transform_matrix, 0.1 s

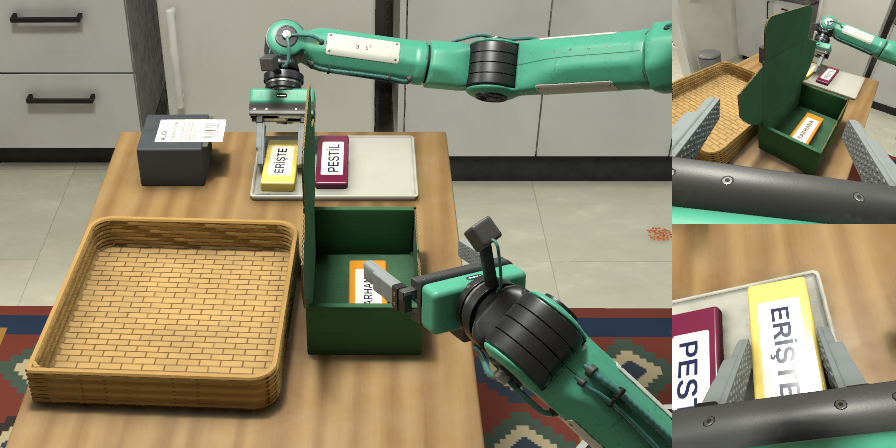R 775 -295 30, 3 73 -68, 100 -5 -1, 57. L 587 336 281, 44 -87 -20, -90 -44 -9, 110. Base. Camera 674 1293 999, 0 -82 -57, -100 0 -1
right matrix: 0.042 0.999 0.034 0.775 0.684 -0.054 0.728 -0.295 0.729 -0.007 -0.685 0.030; gripper: 0.057
left matrix: 0.010 -0.896 0.445 0.587 -0.222 -0.435 -0.872 0.336 0.975 -0.090 -0.203 0.281; gripper: 0.110
base: 0.000 0.000 0.000

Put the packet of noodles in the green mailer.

right matrix: 0.041 0.999 0.033 0.775 0.685 -0.052 0.727 -0.293 0.728 -0.007 -0.686 0.059; gripper: 0.055
left matrix: 0.009 -0.896 0.445 0.586 -0.223 -0.436 -0.872 0.336 0.975 -0.092 -0.204 0.281
